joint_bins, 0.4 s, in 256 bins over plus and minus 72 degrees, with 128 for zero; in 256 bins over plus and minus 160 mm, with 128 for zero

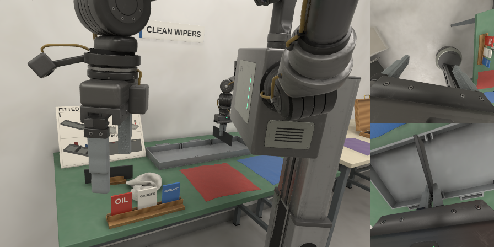R joints 85 122 -117 107 -59 -7 -44, 78 -663 104, -1 0 -100, 89 46 -1, 6. L joints -16 135 16 118 -63 34 139, 408 451 419, 0 0 -100, 0 -100 0, 110. Torso joints 845. Base. Camera 311 787 583, -1 -96 -28, -100 -1 6

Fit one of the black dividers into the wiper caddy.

128 123 125 128 126 134 131 0 128 128 128 128 128 128 128 255 128 128 128 128
